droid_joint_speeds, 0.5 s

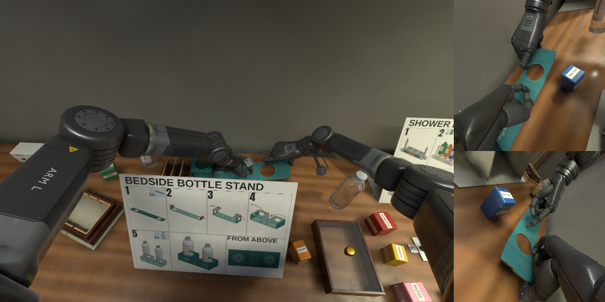R joints 58 35 -81 51 125 -49 -102, 553 -214 6, 24 8 -97, 5 99 10, 29, tips 16 17 107, 16 77 107, 6 43 74, -10 40 67, -22 39 60. L joints 80 6 -122 69 86 -30 36, 473 -57 23, -28 -1 -96, -77 60 22, 0, tips 33 -78 95, 29 -112 121, 5 -40 64, -10 -38 59, -22 -37 55. Torso joints 384. Base. Camera 68 -3 672, 64 -1 -76, -2 -100 0

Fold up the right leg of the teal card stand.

[0.36, -0.14, -0.58, 0.28, -0.76, 0.15, 0.98, 0.70, 0.000, 0.000, 0.000, -0.002, 0.001, 0.001, 0.000, 0.000, 0.000, 0.000, 0.000, 0.000, 0.000, 0.000, 0.000, 0.00, 0.00, 0.00, 0.00, 0.00, 0.00, 0.00, 1.00, 0.000, 0.000, 0.000, -0.001, 0.005, 0.000, 0.000, 0.000, 0.000, 0.000, 0.000, 0.000, 0.000, 0.000, 0.000, 0.000, 0.000, 0.000, 0.000]
